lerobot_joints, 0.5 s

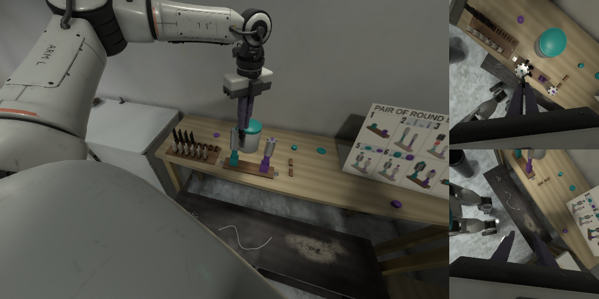R joints 118 64 -98 104 -65 89 -29, 443 -263 328, 9 28 -96, 95 -32 0, 51. L joints 119 43 -116 89 -69 85 106, 505 259 262, 0 0 -100, 91 -41 0, 6. Torso joints 326. Base. Head 38 46. Camera 134 49 576, 55 43 -72, 61 -79 0
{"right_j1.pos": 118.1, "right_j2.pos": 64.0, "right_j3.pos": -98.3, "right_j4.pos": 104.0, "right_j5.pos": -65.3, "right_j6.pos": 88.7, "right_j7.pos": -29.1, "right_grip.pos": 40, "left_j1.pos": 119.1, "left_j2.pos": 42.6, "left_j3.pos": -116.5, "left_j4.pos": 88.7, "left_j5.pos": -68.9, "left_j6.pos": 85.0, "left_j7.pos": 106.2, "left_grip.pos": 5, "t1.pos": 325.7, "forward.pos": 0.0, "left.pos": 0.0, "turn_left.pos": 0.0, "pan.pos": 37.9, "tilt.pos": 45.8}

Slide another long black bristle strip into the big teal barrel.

{"right_j1.pos": 118.1, "right_j2.pos": 64.0, "right_j3.pos": -98.3, "right_j4.pos": 104.0, "right_j5.pos": -65.3, "right_j6.pos": 88.8, "right_j7.pos": -29.1, "right_grip.pos": 40, "left_j1.pos": 113.3, "left_j2.pos": 43.3, "left_j3.pos": -118.3, "left_j4.pos": 91.0, "left_j5.pos": -73.1, "left_j6.pos": 78.4, "left_j7.pos": 107.9, "left_grip.pos": 0, "t1.pos": 325.7, "forward.pos": 0.0, "left.pos": 0.0, "turn_left.pos": 0.0, "pan.pos": 37.7, "tilt.pos": 45.8}
